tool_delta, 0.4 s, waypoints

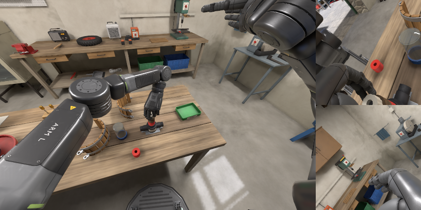R 181 19 424, -55 10 83, 83 -3 56, 96, tips 15 -12 123, 21 106 124, 4 106 125, -13 107 122, -28 104 102. L -36 442 359, 0 100 0, 39 0 92, 23, tips 14 -27 124, 24 -65 125, 6 -65 125, -10 -40 62, -21 -39 56. Base. Head -4 42. Camera 585, 0 71 70, 100 0 0

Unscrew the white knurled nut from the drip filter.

R500499500500500500500 L501500500500500403485t502480494i498512496m500510496r500500496l500499497 B500500500
